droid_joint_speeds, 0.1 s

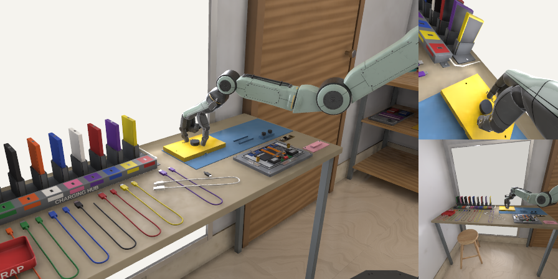R joints 22 43 55 -5 -61 8, 799 -280 840, 0 0 -100, 88 -48 0, 31, tips 19 21 149, 20 90 150, 8 53 89, -14 49 80. Torso joints 619. Base. Camera 767 991 1388, -2 -92 -39, -100 1 1

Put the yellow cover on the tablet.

[0.00, 0.00, 0.00, 0.00, 0.00, 0.00, 0.76, -0.001, 0.021, -0.005, 0.001, -0.017, -0.005, 0.000, 0.000, 0.000, -0.007, -0.009, 0.003, 0.000, 0.000, 0.000, 0.00]
